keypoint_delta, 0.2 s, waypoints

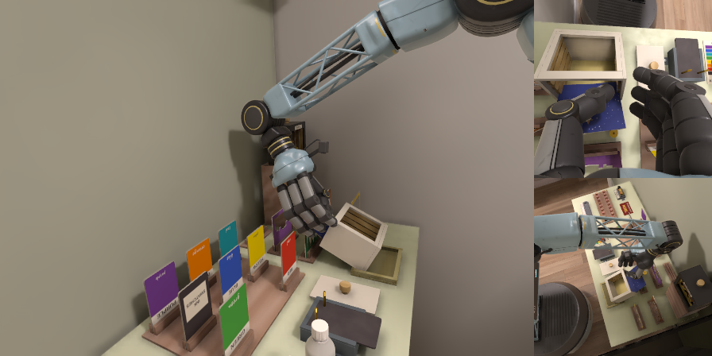R 110 270 602, 44 82 -37, -54 -10 -84, 24, tips 0 -25 176, 30 23 178, 0 23 178, -30 23 178. Base. Camera 386, -2 27 96, 100 6 0

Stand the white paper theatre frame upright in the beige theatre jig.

R511517494497499497502500505t500500500i500500500m500500500r500500500 B499500500
